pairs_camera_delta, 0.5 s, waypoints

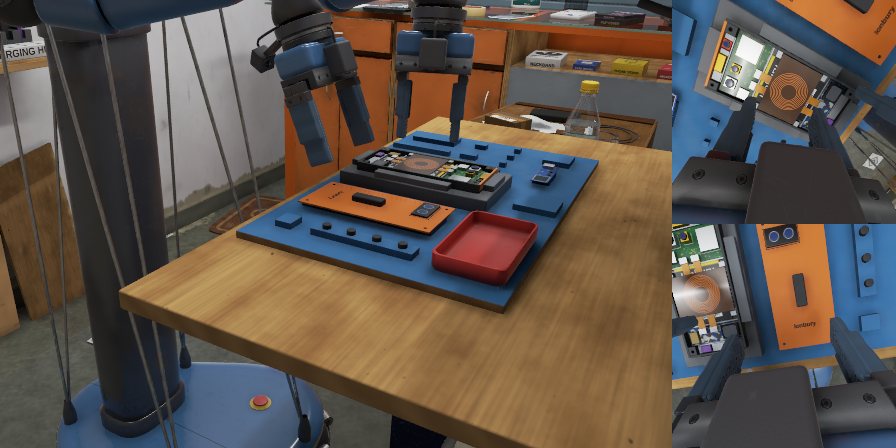R 7 -98 769, 31 93 19, -50 33 -80, 94. L 121 -123 825, -6 97 24, -97 -11 20, 58. Base. Camera 296, 2 -91 -40

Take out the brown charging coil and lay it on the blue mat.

R: position x=+46 y=-20 z=+71 rotation rx=-15.2 ry=+10.1 rz=-25.4 | L: position x=-8 y=+15 z=-11 rotation rx=+9.0 ry=+17.1 rz=+3.8 | base forward=+0 left=+0 turn_left=+0.0
